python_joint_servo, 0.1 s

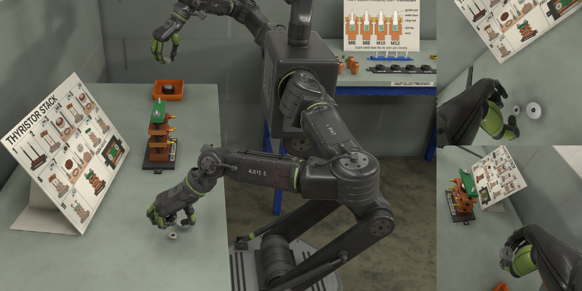R joints 117 76 -94 118 -82 69 -173, 424 -276 226, 5 -5 -100, 81 59 1, 25, tips 16 25 125, 21 67 126, 4 65 126, -12 59 122, -27 61 110. L joints 105 101 -117 128 59 -51 37, 367 400 36, 0 0 -100, -100 0 0, 25, tips 16 -19 107, 16 -75 109, 6 -43 74, -10 -40 66, -21 -40 59. Torso joints 357. Base. Camera 290 1220 755, -3 -86 -51, -100 3 2
right.servo_j([2.035, 1.330, -1.647, 2.067, -1.436, 1.206, -3.020])
right.gripper.move(0.025)
right.move_thumb(0.016, 0.025, 0.125)
right.move_index(0.021, 0.067, 0.126)
right.move_middle(0.004, 0.065, 0.126)
right.move_ring(-0.012, 0.059, 0.122)
right.move_little(-0.027, 0.061, 0.110)
left.servo_j([1.838, 1.771, -2.044, 2.236, 1.026, -0.890, 0.644])
left.gripper.move(0.025)
left.move_thumb(0.016, -0.019, 0.107)
left.move_index(0.016, -0.075, 0.109)
left.move_middle(0.006, -0.043, 0.074)
left.move_ring(-0.010, -0.040, 0.066)
left.move_little(-0.021, -0.040, 0.059)
torso.move(0.357)
base.move(0.000, 0.000, 0.000)

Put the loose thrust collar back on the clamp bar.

right.gripper.move(0.010)
right.move_thumb(0.019, 0.055, 0.115)
right.move_index(0.020, 0.045, 0.118)
right.move_middle(0.005, 0.058, 0.122)
right.move_ring(-0.012, 0.060, 0.122)
right.move_little(-0.028, 0.062, 0.110)
left.servo_j([1.835, 1.770, -2.049, 2.233, 1.020, -0.884, 0.648])
left.gripper.move(0.022)
left.move_thumb(0.016, -0.023, 0.105)
left.move_index(0.016, -0.073, 0.108)
left.move_middle(0.006, -0.043, 0.072)
left.move_ring(-0.010, -0.040, 0.064)
left.move_little(-0.021, -0.040, 0.057)
